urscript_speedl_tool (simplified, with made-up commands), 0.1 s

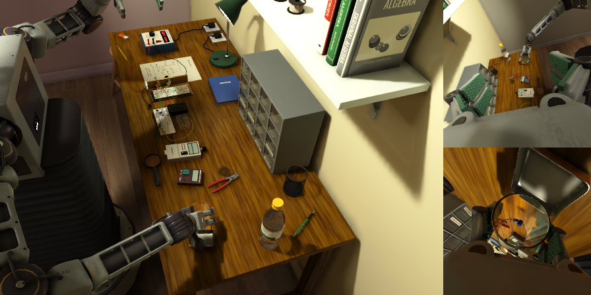R -42 1074 664, 27 75 60, -93 37 -3, 71. L -235 559 1101, 37 52 -77, -91 3 -41, 112. Camera 1128, 2 73 68, 100 -2 0

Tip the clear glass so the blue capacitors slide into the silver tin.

right: speedl(in_tool([-0.003, 0.000, -0.005, -0.01, -0.09, 0.05]), a=5)
right: rq_move(131)
left: speedl(in_tool([0.000, 0.000, 0.000, 0.00, 0.00, 0.00]), a=5)
left: rq_move(0)
